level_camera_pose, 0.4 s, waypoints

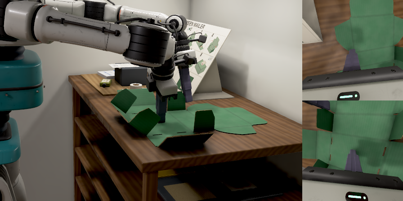R 44 414 1249, 2 93 38, 33 35 -88, 0. L 142 389 1404, 20 97 -13, 34 -19 -92, 0. Base. Camera 430, 1 27 96, 100 -3 0
R511603562502593538533535412000 L535597601520597487534481408000 B500500500

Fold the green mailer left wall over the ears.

R510608562501593536533534412000 L532594600521597488534481408000
